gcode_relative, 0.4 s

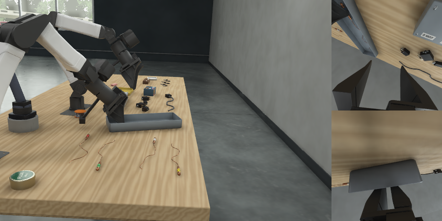R 329 117 17, 65 33 -68, -46 89 0, 11. L 310 320 121, 63 -14 -76, -13 95 -29, 75. Camera 684 -945 377, -17 95 -26, 98 18 4

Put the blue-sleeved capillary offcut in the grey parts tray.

T1 G91 G1 X1.0 Y-0.6 Z-0.1 A0.0 B0.0 C-0.2 S23.5
